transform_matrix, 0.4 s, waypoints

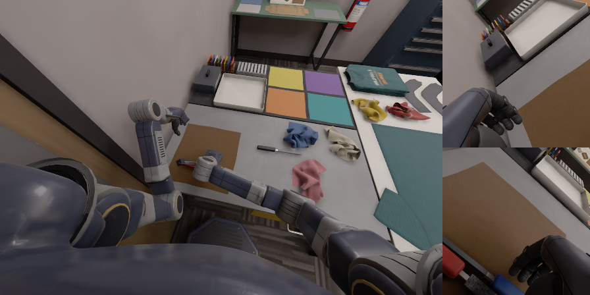R 405 133 786, 0 0 -100, 100 4 0, 29, tips 15 25 124, 21 69 126, 4 69 125, -12 70 122, -27 71 109. L 483 278 937, 0 -1 -100, -100 1 0, 44, tips 15 -17 125, 21 -76 125, 4 -76 126, -13 -76 122, -27 -78 109. Base. Head 12 58. Camera 101 15 1462, 52 11 -85, 21 -98 0
right matrix: -0.041 0.999 0.001 0.405 0.999 0.041 0.001 0.133 0.001 0.001 -1.000 0.786; gripper: 0.029; thumb: 0.015 0.025 0.124; index: 0.021 0.069 0.126; middle: 0.004 0.069 0.125; ring: -0.012 0.070 0.122; little: -0.027 0.071 0.109
left matrix: -0.008 -1.000 0.001 0.483 -1.000 0.008 -0.008 0.278 0.008 -0.001 -1.000 0.937; gripper: 0.044; thumb: 0.015 -0.017 0.125; index: 0.021 -0.076 0.125; middle: 0.004 -0.076 0.126; ring: -0.013 -0.076 0.122; little: -0.027 -0.078 0.109
base: 0.000 0.000 0.000
head: 0.209 1.012

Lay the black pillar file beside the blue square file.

right matrix: -0.041 0.999 0.001 0.404 0.999 0.041 0.001 0.129 0.001 0.001 -1.000 0.806; index: 0.021 0.070 0.126; middle: 0.004 0.068 0.125; little: -0.028 0.071 0.109
left matrix: 0.000 -1.000 0.007 0.486 -1.000 0.000 0.002 0.274 -0.002 -0.007 -1.000 0.938; gripper: 0.042; thumb: 0.015 -0.018 0.125; index: 0.021 -0.075 0.125; middle: 0.004 -0.075 0.126; little: -0.027 -0.077 0.109
head: 0.208 1.011
